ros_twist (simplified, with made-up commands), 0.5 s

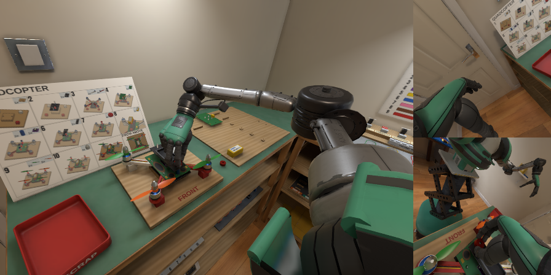R 443 -315 967, -4 9 -100, -40 91 9, 16, tips 16 31 124, 24 61 125, 5 62 126, -10 43 56, -22 42 51. L 431 286 1086, 1 0 -100, -100 1 -1, 96, tips 15 12 123, 21 -106 124, 4 -106 125, -13 -107 122, -28 -104 102. Base. Head -46 26. Camera 127 -66 1303, 56 -64 -52, -71 -70 10

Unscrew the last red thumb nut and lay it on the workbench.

right_twist: {linear: {x: -0.002, y: -0.001, z: 0.014}, angular: {x: -0.01, y: 0.01, z: -1.27}}
right_gripper: {position: 0.020}
right_thumb: {thumb_x: 0.001, thumb_y: -0.044, thumb_z: 0.014}
right_index: {index_x: 0.003, index_y: 0.023, index_z: 0.006}
right_middle: {middle_x: 0.000, middle_y: 0.027, middle_z: 0.009}
right_ring: {ring_x: 0.000, ring_y: 0.000, ring_z: 0.000}
right_little: {little_x: 0.000, little_y: 0.000, little_z: 0.000}
left_twist: {linear: {x: 0.000, y: 0.000, z: 0.000}, angular: {x: 0.00, y: 0.00, z: 0.00}}
left_gripper: {position: 0.096}
left_thumb: {thumb_x: 0.000, thumb_y: 0.000, thumb_z: 0.000}
left_index: {index_x: 0.000, index_y: 0.000, index_z: 0.000}
left_middle: {middle_x: 0.000, middle_y: 0.000, middle_z: 0.000}
left_ring: {ring_x: 0.000, ring_y: 0.000, ring_z: 0.000}
left_little: {little_x: 0.000, little_y: 0.000, little_z: 0.000}
cmd_vel: {linear: {x: 0.000, y: 0.000}, angular: {z: 0.000}}
head: {pan: 0.00, tilt: 0.00}
